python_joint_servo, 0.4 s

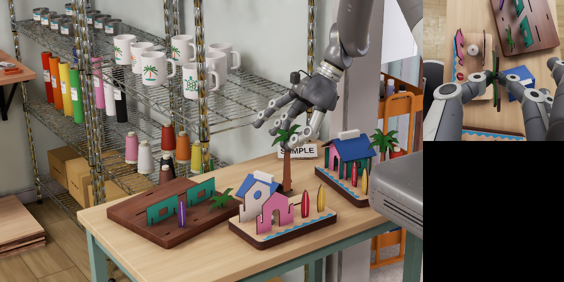R joints -35 25 -45 128 48 68 -78, 491 119 190, 8 56 -83, 99 1 11, 0, tips 0 -11 175, 30 94 176, 0 9 178, -30 95 176. Torso joints 824. Camera -804 1005 837, 82 -43 -38, -48 -88 -4
arm.servo_j([-0.617, 0.428, -0.786, 2.238, 0.837, 1.191, -1.359])
arm.gripper.move(0.000)
arm.move_thumb(0.000, -0.011, 0.175)
arm.move_index(0.030, 0.094, 0.176)
arm.move_middle(0.000, 0.009, 0.178)
arm.move_ring(-0.030, 0.095, 0.176)
torso.move(0.824)

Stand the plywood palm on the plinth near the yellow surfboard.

arm.servo_j([-0.557, 0.468, -0.765, 2.289, 0.887, 1.172, -1.459])
arm.move_thumb(0.000, 0.013, 0.162)
arm.move_middle(0.000, -0.029, 0.154)
